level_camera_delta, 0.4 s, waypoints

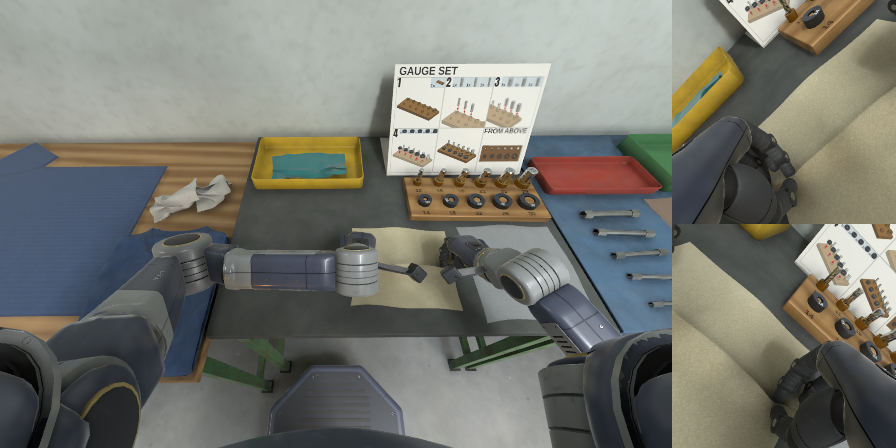R 268 569 277, -1 100 1, -8 -1 100, 12, tips 16 40 119, 21 55 121, 5 78 124, -13 71 122, -28 89 109. L 64 570 286, 0 100 2, -15 2 -99, 9, tips 17 -42 119, 21 -57 122, 4 -75 123, -13 -70 122, -28 -72 109. Base. Head 0 54. Camera 582, 0 81 58, 100 0 0

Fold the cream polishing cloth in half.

R500502498500500500488t501510497i499488498m500486499r500488500l500497500 L499503498499500500491t500490497i500511498m500512500r500510500l500510500 B500500500
